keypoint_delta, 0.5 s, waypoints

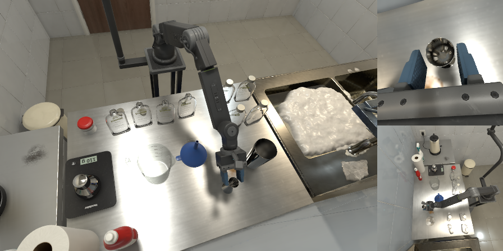R 219 686 195, 18 66 -73, -97 0 -23, 47. Camera 770, 7 86 51, 100 -9 0

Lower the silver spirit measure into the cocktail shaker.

R501486486500507508501506507
